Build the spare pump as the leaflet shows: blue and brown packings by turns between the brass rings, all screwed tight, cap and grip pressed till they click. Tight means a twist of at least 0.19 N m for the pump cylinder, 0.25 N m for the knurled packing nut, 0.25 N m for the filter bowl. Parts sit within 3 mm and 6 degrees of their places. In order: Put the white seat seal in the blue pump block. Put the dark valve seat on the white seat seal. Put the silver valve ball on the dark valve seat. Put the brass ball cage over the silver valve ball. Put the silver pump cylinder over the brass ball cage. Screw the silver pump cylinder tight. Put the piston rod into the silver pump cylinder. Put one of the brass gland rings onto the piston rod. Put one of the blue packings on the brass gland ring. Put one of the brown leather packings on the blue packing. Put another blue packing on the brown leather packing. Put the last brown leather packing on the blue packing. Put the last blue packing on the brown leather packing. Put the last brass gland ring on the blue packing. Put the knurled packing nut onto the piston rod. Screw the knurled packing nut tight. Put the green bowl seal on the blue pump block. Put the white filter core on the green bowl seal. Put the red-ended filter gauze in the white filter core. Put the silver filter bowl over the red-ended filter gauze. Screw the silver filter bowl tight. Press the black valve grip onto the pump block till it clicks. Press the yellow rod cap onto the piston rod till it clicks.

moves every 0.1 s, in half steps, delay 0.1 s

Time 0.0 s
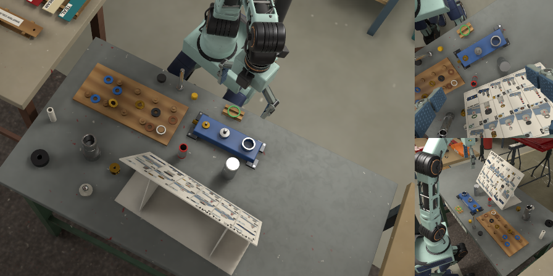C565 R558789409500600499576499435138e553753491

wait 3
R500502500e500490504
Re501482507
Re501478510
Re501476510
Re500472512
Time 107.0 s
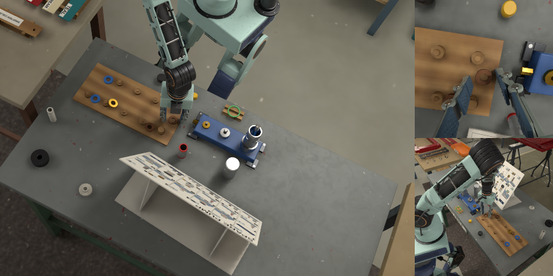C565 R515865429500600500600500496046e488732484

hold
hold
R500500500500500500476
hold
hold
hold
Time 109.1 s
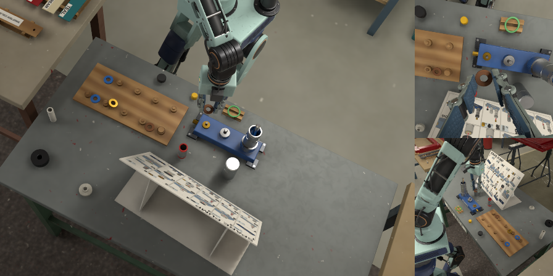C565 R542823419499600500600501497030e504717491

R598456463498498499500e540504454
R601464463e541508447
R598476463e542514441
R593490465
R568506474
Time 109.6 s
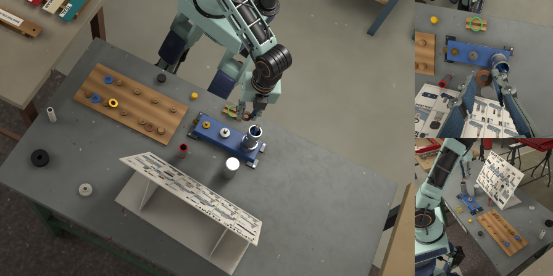C565 R569814409499600500600501498030e516718477

R538518485
R515514494
hold
hold
R498500499
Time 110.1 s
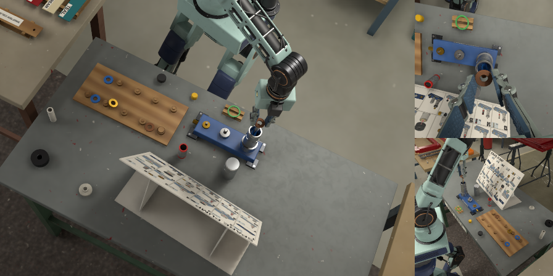C565 R577816407500600500600500498030e521721470

hold
hold
R501512498
R501524498
R501534498
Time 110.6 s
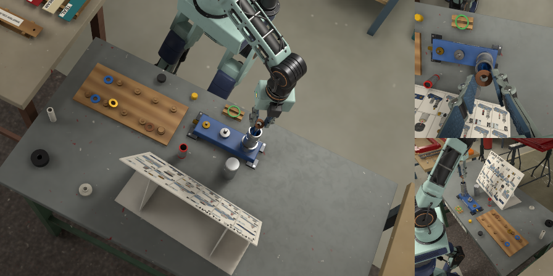C565 R577819406499600500600501498030e521722469

R500538500500498500500
R500542500
R501538498e494516483
R500526500
R499518502
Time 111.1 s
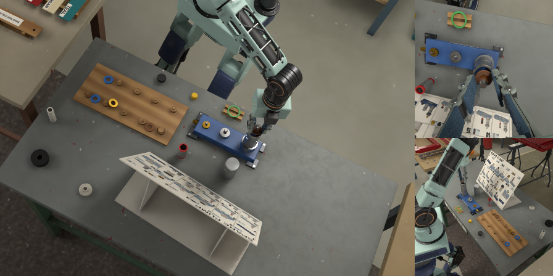C565 R577828406499600500600501499030e520725465

R500508500
hold
hold
hold
R500500500500500500514
R500500500500500500510
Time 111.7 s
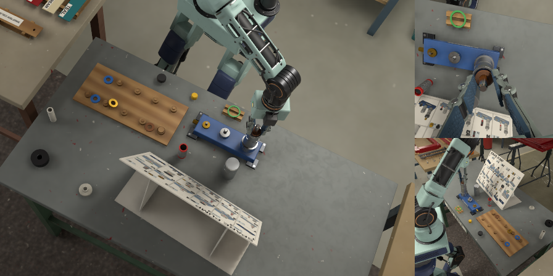C565 R577830406499600500600501499030e520726464

hold
hold
R500498500
R500484500
R499466502
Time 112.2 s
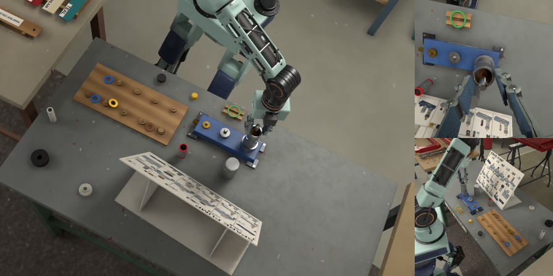C565 R577829406499600500600501499041e520725465

R496442503500502500500
R491426504500504500504
R461434520500510500500e485470551
R431454537502516501500
R410476546503522499497
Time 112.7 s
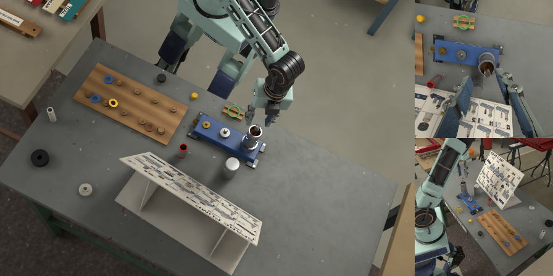C565 R573815408499600500600501495045e519719473

R407494547503524499500
R405506547502526501500e481472579
R406510548502528501500e487476573
R404516549502532501500e493480570
R405518547502532501500e501482564
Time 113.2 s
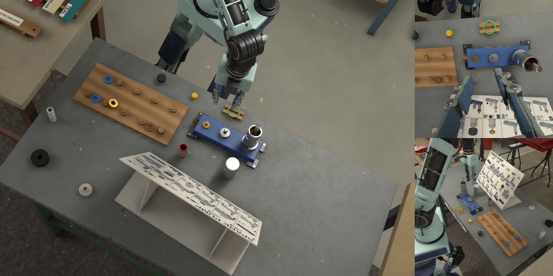C565 R548812420500600500596500472042e513711495

R406522548502534501500e504486558
R406524548502534501503e504488550
R407526547502536501500e503490543
R407526547501536503500e503494536
R410528546499536502500
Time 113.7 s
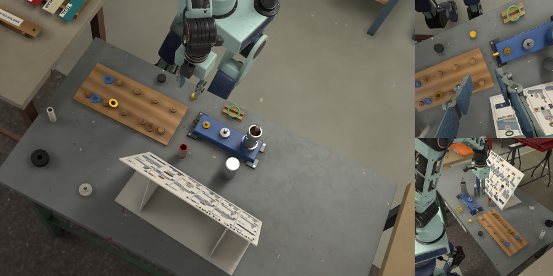C565 R521818433501600500582500443045e514707510

R411530544500534500500
R411534544502534501500
R410536546501536503504
R411538544501534503500e472510514
R414540543499532502500e458518513
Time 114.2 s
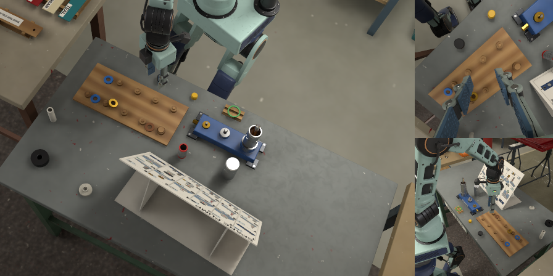C565 R496827445500600500559500419047e511708517

R413544541499532502497
R415546542499530502500
R418552539501526503500
R422558537501524503500
R430566532499522502500
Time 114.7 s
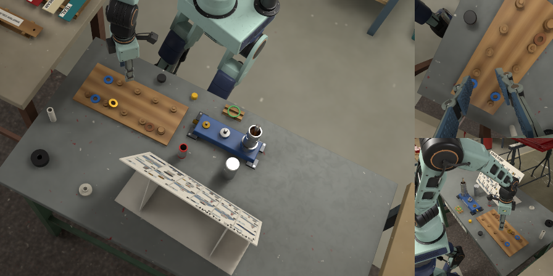C565 R473840457501600500533500406046e498714520

R441570527499520502500e444542498
R464558514501512503500
R485540506501506503500
R496518500
hold
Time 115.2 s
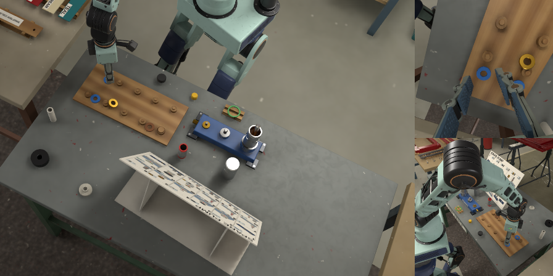C565 R460857463500600500518500402046e486723518

R500500500500500500500
hold
R500502500
R498510499
R496520500
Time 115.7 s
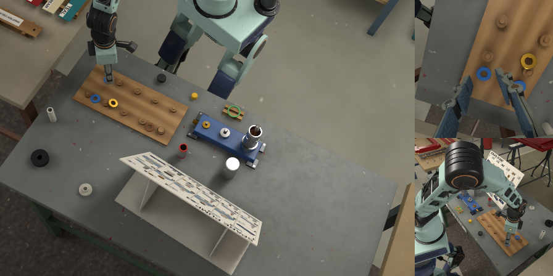C565 R460858463500600500518500402046e486723518

R496530500
R496536500
R497532501
R497520501
hold
